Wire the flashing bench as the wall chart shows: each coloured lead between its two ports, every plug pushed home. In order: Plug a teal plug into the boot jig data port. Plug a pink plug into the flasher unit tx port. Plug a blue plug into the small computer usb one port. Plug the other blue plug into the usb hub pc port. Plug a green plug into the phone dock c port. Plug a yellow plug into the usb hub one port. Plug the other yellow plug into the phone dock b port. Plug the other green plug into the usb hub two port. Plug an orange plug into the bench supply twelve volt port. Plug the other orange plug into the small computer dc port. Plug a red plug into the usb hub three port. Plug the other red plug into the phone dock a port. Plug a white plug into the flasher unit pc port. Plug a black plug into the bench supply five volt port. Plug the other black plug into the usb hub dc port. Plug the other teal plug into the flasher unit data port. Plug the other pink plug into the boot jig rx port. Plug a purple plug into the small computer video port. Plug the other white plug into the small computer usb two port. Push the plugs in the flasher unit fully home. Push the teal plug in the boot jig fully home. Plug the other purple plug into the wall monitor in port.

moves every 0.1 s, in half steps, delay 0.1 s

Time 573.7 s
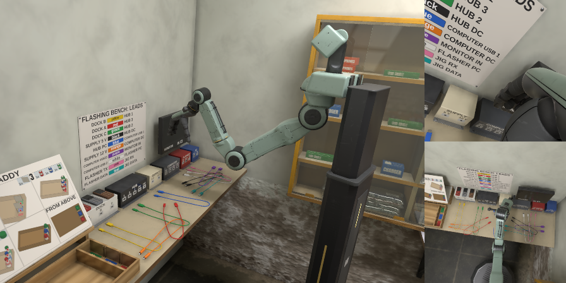C518 R464625640500600500425500566115t519487648i527625649m505626650r484626645e537636604

hold
Rm500498500
Ri497500500m500477498r500488501
Ri495500500m501448482r500451492
Ri493500499m502436455r502430465
Rm502454450r503441438
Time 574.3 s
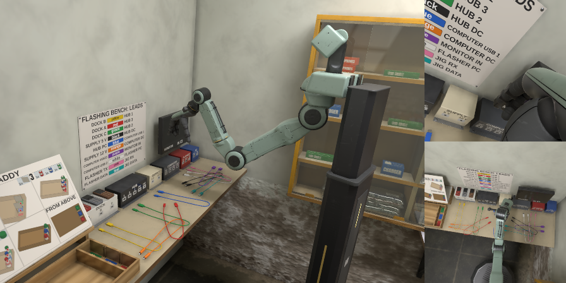C518 R464625640500600500425500566099t519487648i523624649m506585640r483591643e537636604

Rm502480465r504473445
hold
Rm500498492r500500491
Ri500501500m500500494
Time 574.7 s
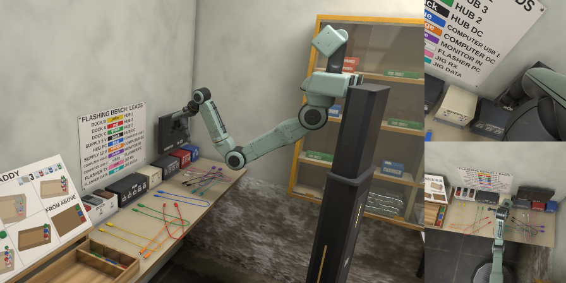C518 R464625640500600500425500567081t520487647i520621650m508552595r487549581e537636604

R501516496497512503500t500503501i500497500
R503542489492528509500t500507501i500494500
R504558484491540513500t500510501i500491500
R504562484491544513500t500511500i500490500
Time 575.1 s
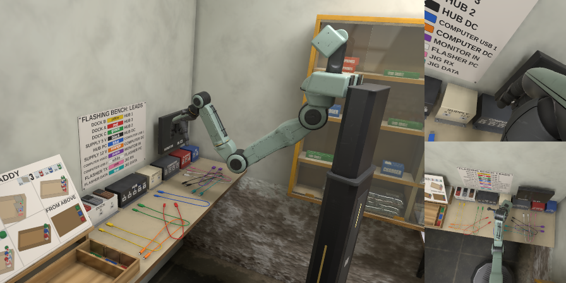C518 R464631638495600496435500576073t520492649i520616650m508553590r487549580e539639602

R502562485491542513500t500510500i500490500
R502562485492542515500t500510500i500489498
R503562482494542516500t500510500i500489492
R503562482496542516500t500510495i501490486
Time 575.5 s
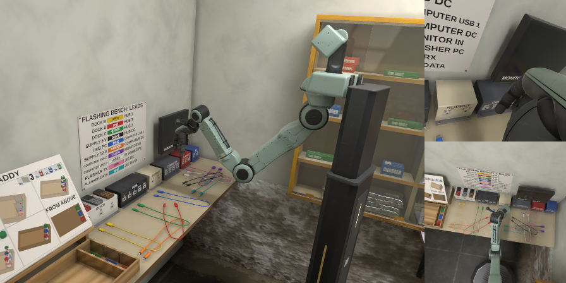C518 R464644634482598493464500593053t520505649i520601649m508553590r487549580e546648595

R503562482496542516500t501511488i502491483
R501562483499542517500t501510484i502492488
R502562485501544516500t501507487i501491495
R501560483501542516500t501507491i501490499
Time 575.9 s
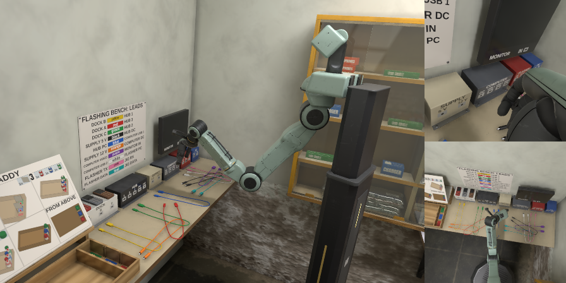C518 R464658631469595499495500600032t521520635i522588631m508553590r487549580e554655588

R501560483503542516500t501508495i501489500
R503562482503542516500t501510498i501495500
R502546487503532511500i501495500
R500520494502514506500t500507500i500496500
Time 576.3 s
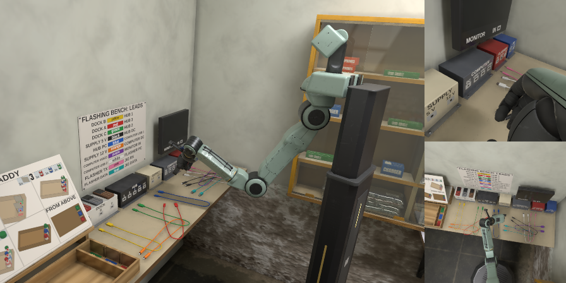C518 R464671628459590511527500596017t522530629i523578631m508553590r487549580e559659582

Rt500507500
Rt500499499i500497499
Ri500499500
Rt500499500
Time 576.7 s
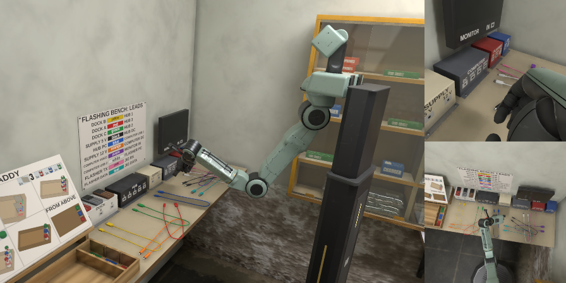C518 R464672628458590513530500595010t522534629i524574630m508552590r487549580e560659581

Rt500503500
Rt500504500
Rt500501499i500498499 B501500503
Rt500506498i501493497m500500497r500500497 B506500511
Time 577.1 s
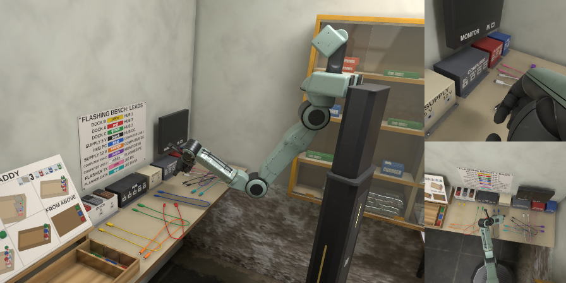C518 R464672627458590513530500596008t522536628i524574631m508552590r487549580e560659581

Rt500502500i500501500m500500499r500499500 B513500524
Rt500502500i500499500r499500500 B519501537
R496504499t500499501i499504501m500500502r500500502 B523501547
Ri500502501 B527501553
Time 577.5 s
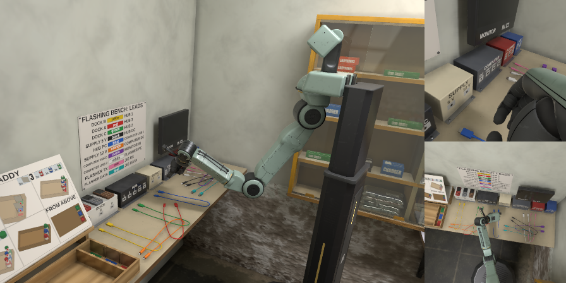C518 R454672617457590509521500598004t522539628i524572630m508552588r486548579e555659580

R499498498 B529501556
B528502556
B526501552
B523501543
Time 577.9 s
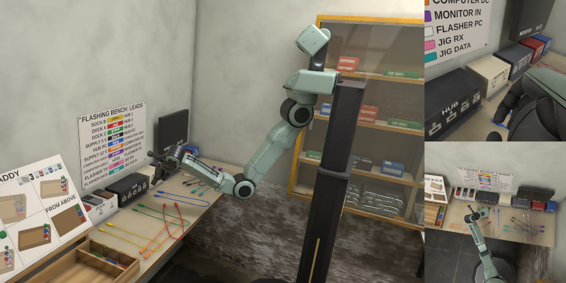C518 R437672595456590502504500600006t522538628i524574631m508552590r487548580e543659575

B517501533
B511500522
R502498501
R503498503
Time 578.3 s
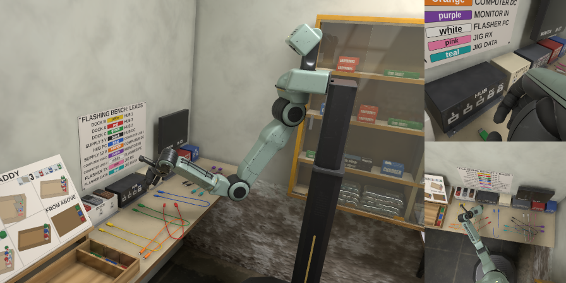C518 R430672582456590498496500600006t522538628i524574631m508552590r487548580e536659571

hold
hold
hold
hold
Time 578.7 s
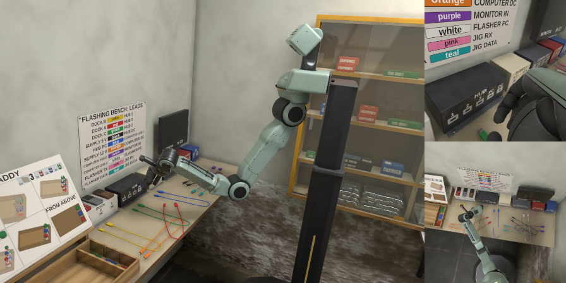C518 R430672583456590498496500600006t522538628i524574631m508552590r487548580e536659571

hold
R506500505500498500500
R533506528500486500500
R566512553501476502500
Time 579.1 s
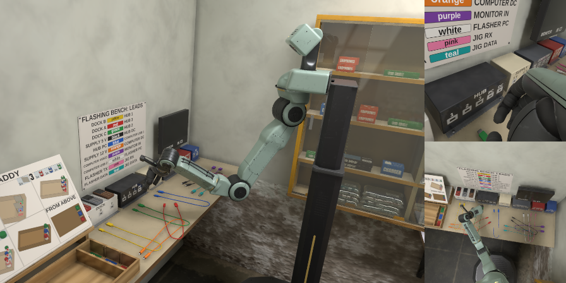C518 R431672584456590497494500600006t522538628i524574631m508552590r487548580e536660572

R585514569499470502500
R591514573499466502500
R588514572499466502500
R583514569499468502500
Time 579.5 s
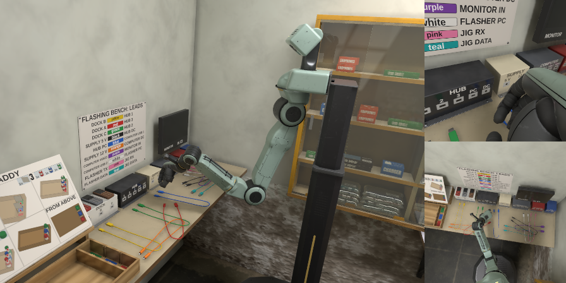C518 R449675599457589486470500595006t522538628i524574631m508552590r487548580e557669581

R578514564501470502500
R573512557501472502500
R569512555501474502500
R564512552501476502500
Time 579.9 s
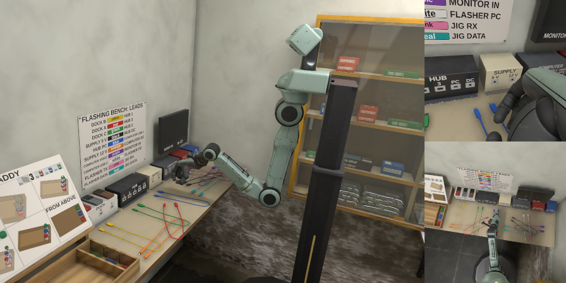C518 R466678612460588476449500586006t522538628i524574631m508552590r487548580e578672585

R561512551498476501500
R560510549498478501500
R560510549500478500500
R558510547501478502500
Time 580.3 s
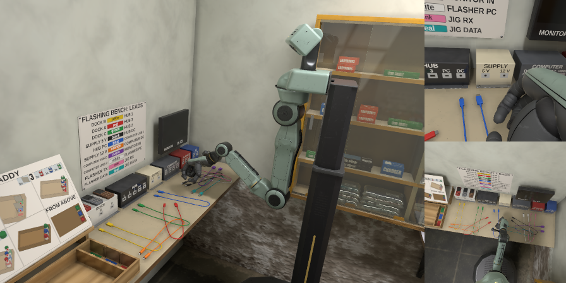C518 R479680623464588468434500575006t522538628i524574631m508552590r487548580e587673582

R558512547500478500500
R558512547500476500500
R559512551498476501500
R561518551498476501500
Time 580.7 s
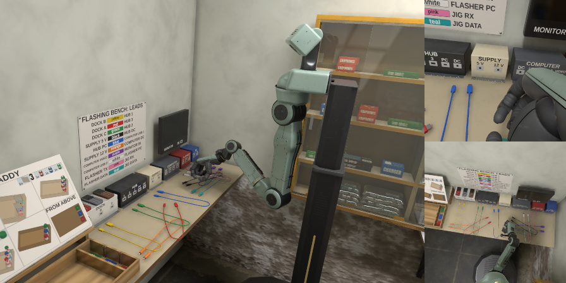C518 R492682634469587462422499562006t522538628i524574631m508552590r487548580e587673581

R551546543499470498500
R537574533499468498500
R520558519498478499500
hold
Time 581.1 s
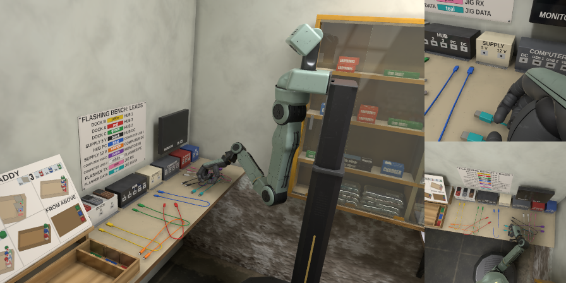C518 R502693643477586455410500544006t522538628i524574631m508552590r487548580e583673586

hold
hold
R488526489502500499500
R480548483
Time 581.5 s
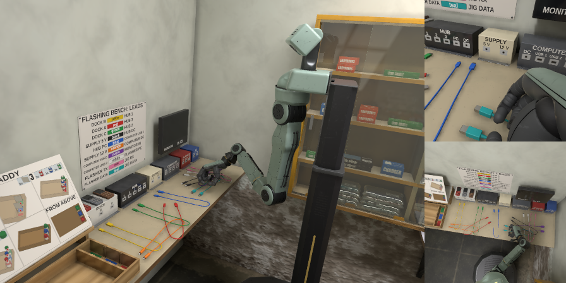C518 R502695643478586455410500543006t522538628i524574631m508552590r487548580e583672587

R485546486
R496534495
R500518500
hold
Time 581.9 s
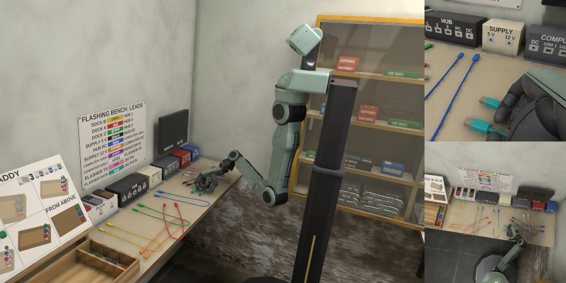C518 R500704640479587455409500543006t522538628i524574631m508552590r487548580e584673584

R500500500
hold
hold
R500504500
R500506500
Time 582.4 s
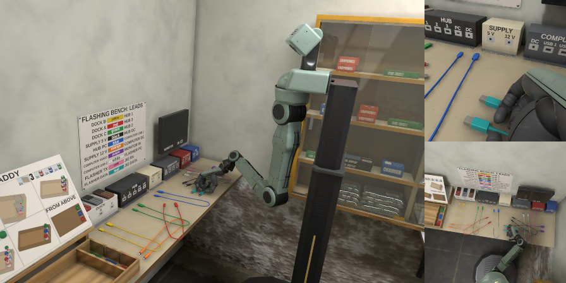C518 R500704640479587455410500543006t522538628i524574631m508552590r487548580e584673584

R500504500
R500502500
hold
hold
R500504500
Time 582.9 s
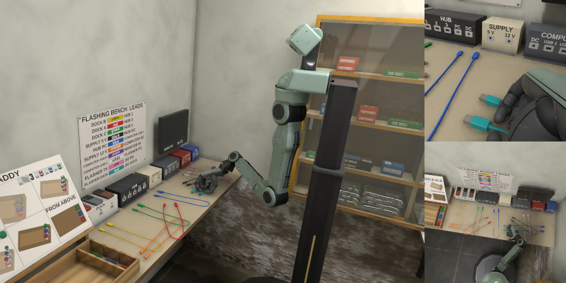C518 R500705640479587455410500543006t522538628i524574631m508552590r487548580e584673584

R500506500
R500506500
hold
hold
R499498498t499500501i499500500
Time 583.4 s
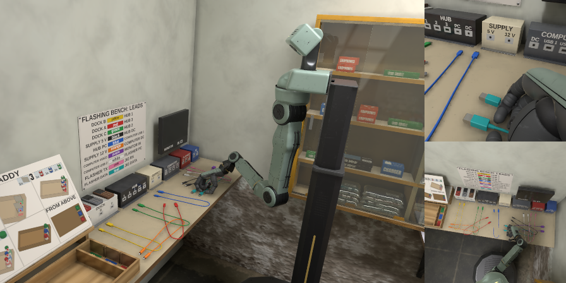C518 R500706640478587455410500543006t523538628i524574631m508552590r487548580e584673584

R499492498
R496494501
R493498504
R495506504
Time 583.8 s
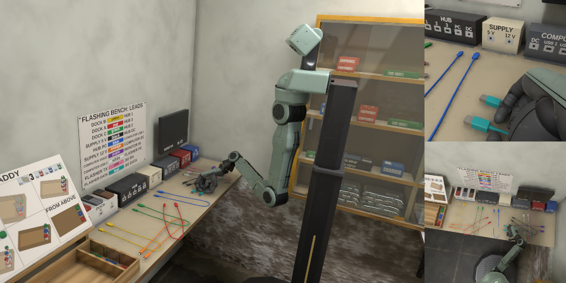C518 R500705640479587455410500543006t522538629i524574631m508552590r487548580e584673584

R499510502
R500508500
hold
hold
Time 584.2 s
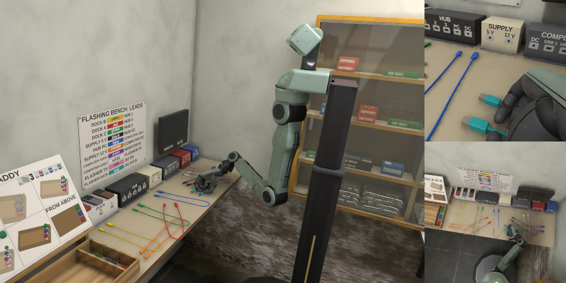C518 R499706641478587455410500543005t523539628i524574631m508552590r487548580e584673585

Rt499502500i500497500
Rt500504500i501495500
hold
Ri500495500
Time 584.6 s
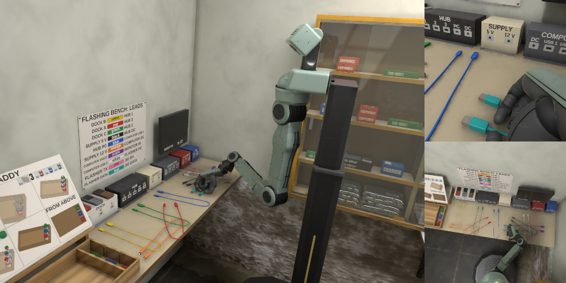C518 R499706641479587455410500543003t523540628i524571631m508552590r487548580e584673585

Rt499502500i500495500
Rt499502501
Rt499503500i501496500
Rt499503501i501496500
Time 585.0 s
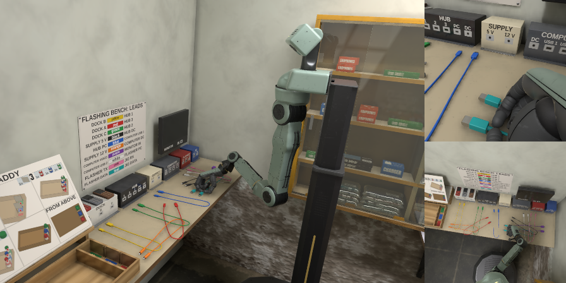C518 R499706641478587455410500543000t523543628i525566630m508552590r487548580e584673585

Rt499504501i501496500
Ri499500500
Rt499501499i500498498m500500499r500500499
Rt499503498i501495497m500500497r500500497
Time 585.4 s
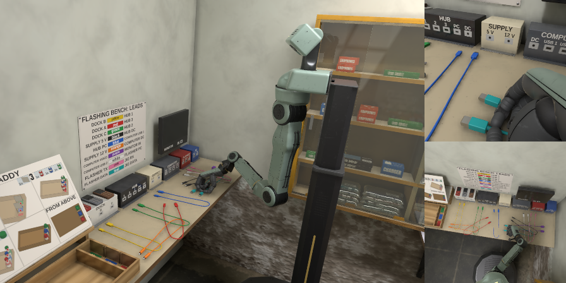C518 R499706641479587455410500543000t524545629i525564631m508552590r487548580e584673585

Rt499503498m500500496r500500496
Rm500500496r500500496
Rm500500496r500500496
Ri500496498m500500496r500500497
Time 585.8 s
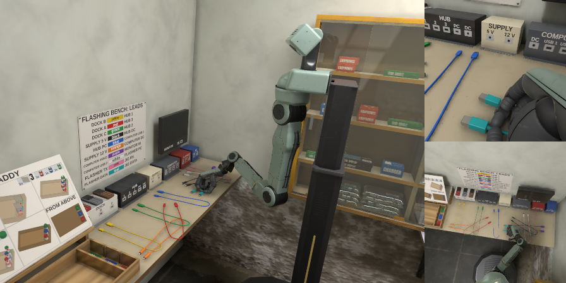C518 R499706641479587455410500543000t524545628i526563631m508553586r487548576e584673585

Rm500500496r500501497
R500502500m500500498
R500494500r500501500
R500480500m500500501
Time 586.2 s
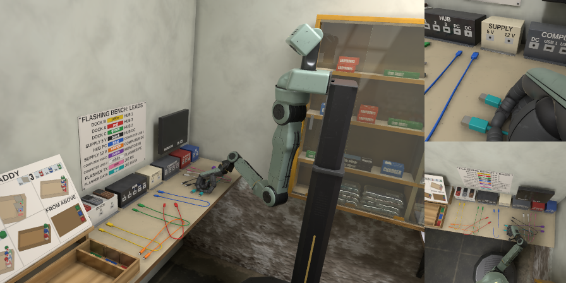C518 R499706641479587455410500543000t523545628i525563631m508553581r487549572e584673585

R500464500
R500448506500504500500r500500499
R502422520499518498500m500500498
R505420544499530496500r500501498
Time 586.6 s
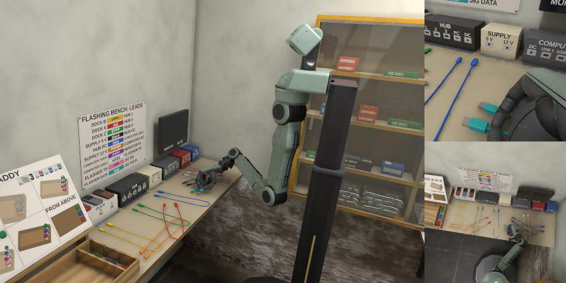C518 R499698641478587455410500544000t523545628i525563631m508553582r487550573e583673586

R509452581499540496500
R510482610497546497500
R511498620497548497500m500500501r500499501
R511502620499550496500m500500502
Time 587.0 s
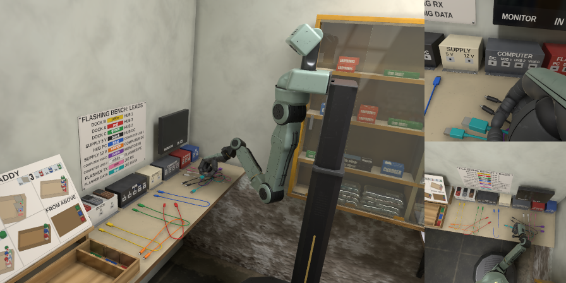C518 R500687658468587462426503568000t523545628i525563631m508553580r487551571e580672592

R512502617499550496500r500499502
R512500617499550496500m500500502
R511500620499550496500
R511502620499550496500r500500501
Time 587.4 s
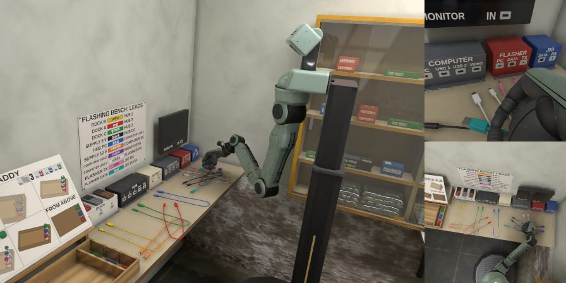C518 R501687684458587473456507590000t523545628i525563631m508552582r487549573e576670602

R510502618499550498500
R510500618499550498500
R510500618499550496500
R508502619499550496500
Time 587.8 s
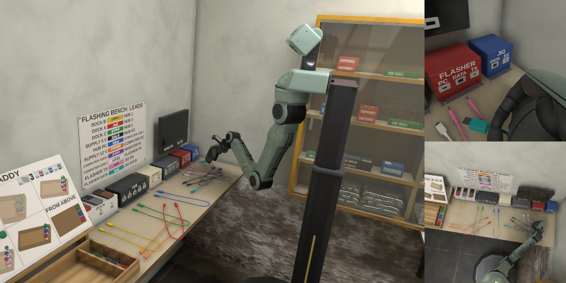C518 R503687711452587487492510599000t523545628i525563631m508552583r487549574e570666615

R508504617499550498500
R503514608499550498500
R494542583498550499500
R485556555499542498500
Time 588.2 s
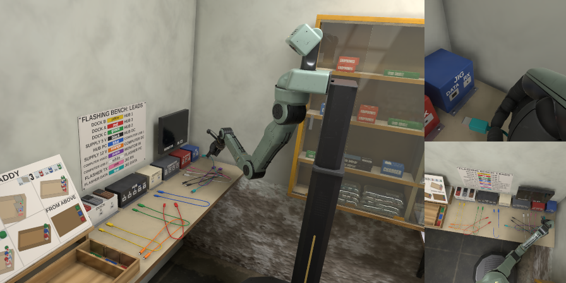C518 R504688737451587503528513595000t523545628i525563631m508552583r487549574e563658630

R488538524502524499500
R495510506
R499502498
hold
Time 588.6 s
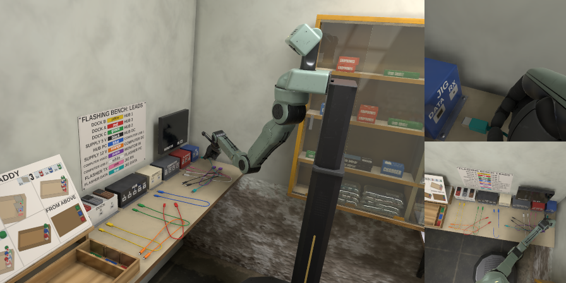C518 R502695745452587512546514588000t523545628i525563631m508552583r487549574e558655634

Rm500500498r500500498
R496502501502500499500m500501497r500501497
R481506514511496507500
R464512525519492515500r500501498
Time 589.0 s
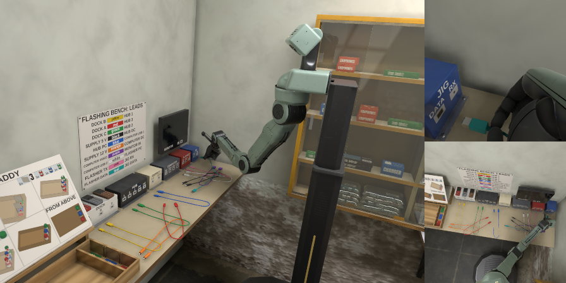C518 R501696745453587513546513588000t523545628i525563631m508553581r487550572e558655634

R465510523515494514500m500500499
R475502514
R487498506502500501500r500500501
hold
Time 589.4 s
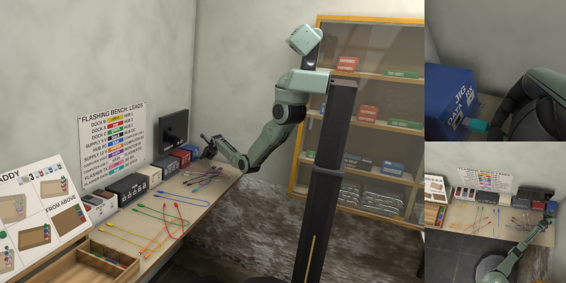C518 R494697750445581518542508590000t523545628i525563631m508553579r487551570e557654634

Rr499500500
Rr500500499
hold
hold
